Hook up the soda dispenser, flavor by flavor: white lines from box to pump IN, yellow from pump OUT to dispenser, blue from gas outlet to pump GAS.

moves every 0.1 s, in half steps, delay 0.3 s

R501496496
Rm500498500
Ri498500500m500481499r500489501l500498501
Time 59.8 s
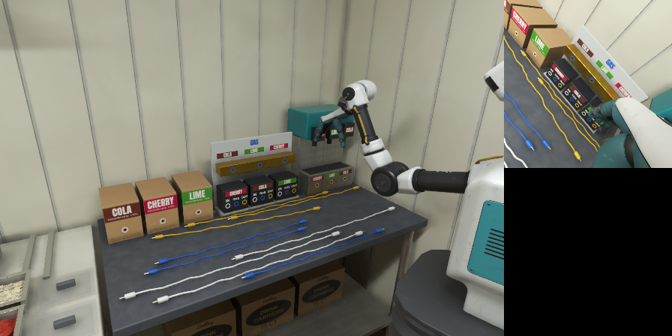C522 R575591544500600500430500571096t515488623i521606624m504606625r487607622l472604602e612605485

Ri496500500m500456485r500458494l502476507
Ri495500500m502444462r502436467l506446496
Rm502457456r503448447l507438468
Ri498500500m502481468r502476454l504461454
Rr501496475l502487462
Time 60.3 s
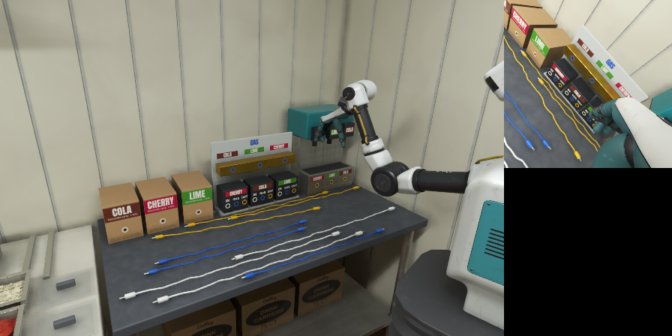C522 R575591544500600500430500571087t515488623i518605624m504574618r487579621l473591608e612605485

Rm500499494r500500493l500501485
Rt500501500i499499500m500500495r500500497l501500495
R505508494502498499500t500511501i499489501l501500497
R509528489502494499500t500512501
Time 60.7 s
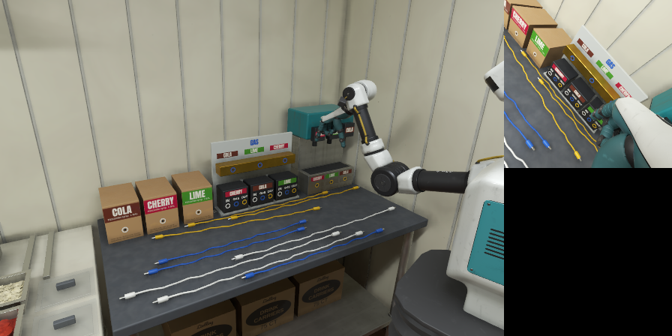C522 R575591544500600500430500571072t515488623i516605624m506544579r490540568l478539563e612605485

R517546488503484495500t500514499i500485496l500500499
R520552491506472492500t500512494i500487489
R522550497508464491500t500513486i501486483
R519548500508462491500t500511485i501489487
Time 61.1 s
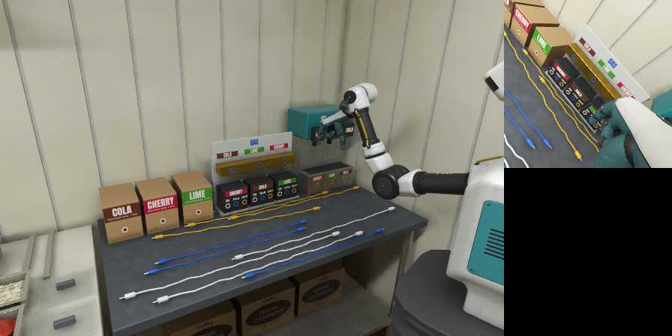C522 R576595543500600501428500569056t515498624i515595625m506544574r490540567l479539560e614608485

R520544502508462491500t501511488i502490493
R518542503510462491500t501512494i501490498
R517538501510462493500i501495500
R516536499508462493500t501505499i501495500
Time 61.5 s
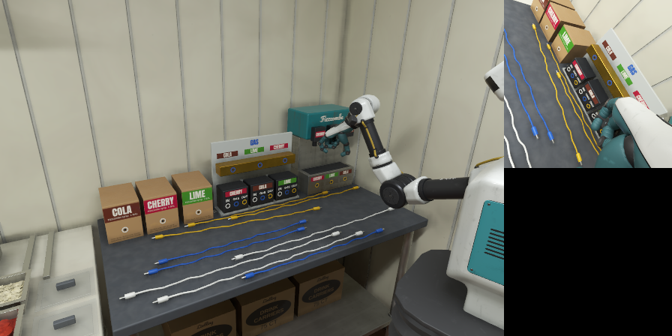C522 R580606543506600506414502550031t516514610i516577608m506544574r490540567l479539560e621616486

R516534499509460495500t500500499i500498500r500500499
R516534499509460495500t500502498i501493497m500500498r500500498l500501498
R518534496510460497500t500502500i500497500m501500500r500500499l501500500
R517534495510460497500t501503501
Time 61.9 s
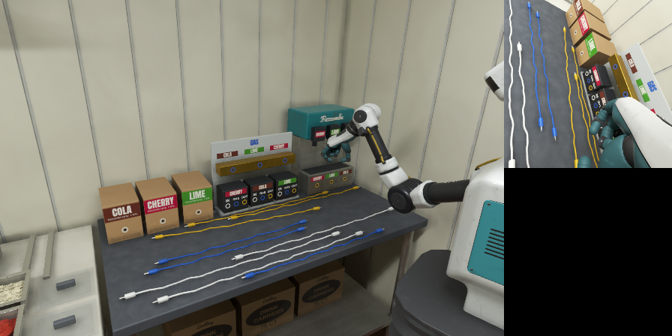C522 R584614545509599514404505527017t517524606i517569608m506544574r490540567l479539560e629621487

R519534494510462497500t500501501i500499501m500500501r500500501
R518532490508462499500t501507498i501493497m500500498r500500498l500500498
R517532488508460499500t500501500i500501500m499500500r500500501l500501500
R517532488509460501500
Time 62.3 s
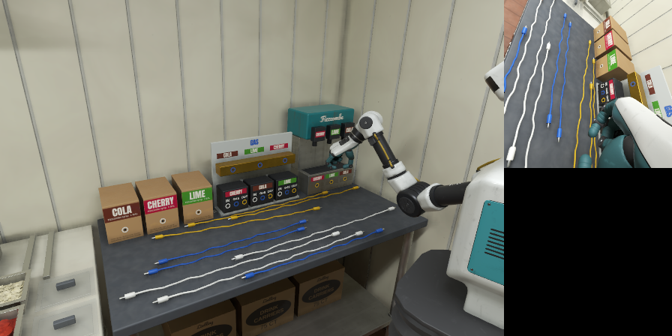C522 R587621545506597523400506500014t517526606i517565608m507544574r490540566l479539560e637625487

R519532486509460501500t500498501r500500501l500500501
R517532482509462503500m500500501
R517532480509462503500
R518532477508462506500
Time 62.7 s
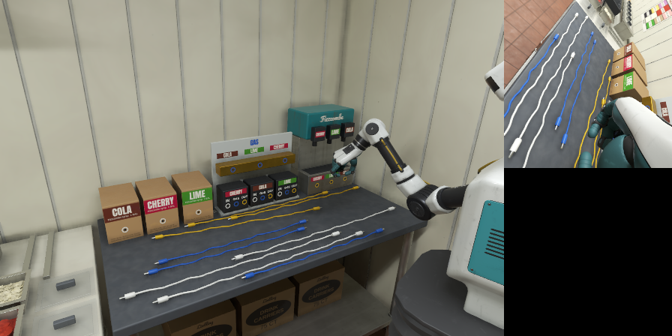C522 R590628544499595530404508473011t517528606i518565607m506544574r490540566l479540559e646628487

R517532476508460506500
R519534473509460508500
R520536471507460508500
R519536467507462510500
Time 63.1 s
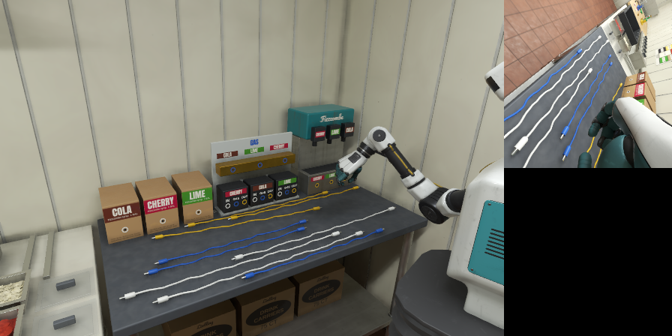C522 R593635540488593534414508450012t517528606i518566608m506543574r490540566l479539559e656630486

R518536465506462511500
R519538460506462511500
R520540458506462513500
R520542456507464515500
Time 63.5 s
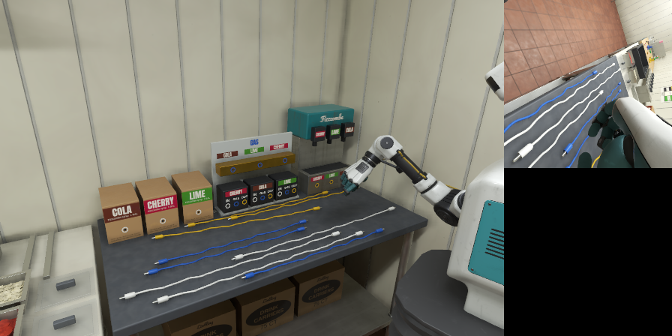C522 R596643535473590534430507429012t517528606i518566608m506543574r490540566l479539559e668631485

R520544452505464517500
R521546447504464518500
R524550442504464520500
R525556440505466522500
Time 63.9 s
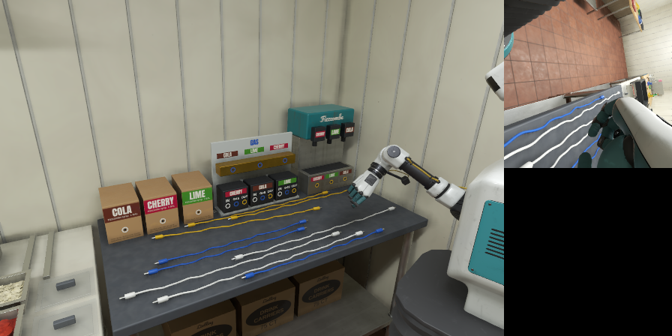C522 R600651526457586529450505414012t517528606i518566608m506543574r490540566l479539559e680631482

R527562433503466522500
R528568430501468523500
R524562438500476521500
R520552452500484515500
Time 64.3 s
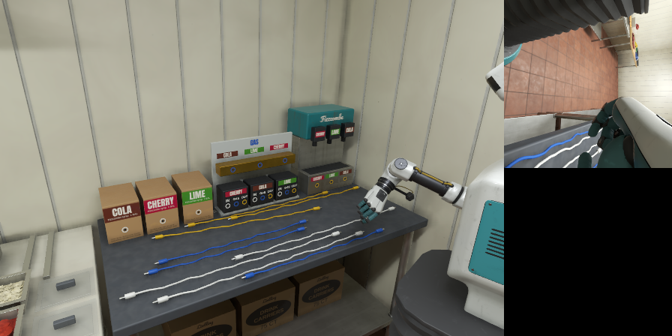C522 R604662515440578520472502404012t517528606i518566608m506543574r490540566l479539559e693628477

R512530471501490508500
R504512486
hold
hold
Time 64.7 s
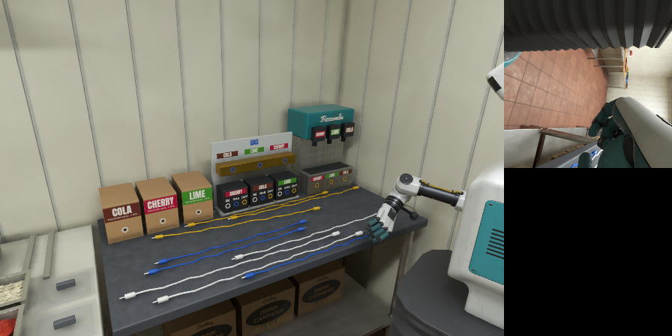C522 R608673504429570510486500401012t517528606i518566608m506543574r490540566l479539559e701628472

hold
hold
R497496499
R497496497
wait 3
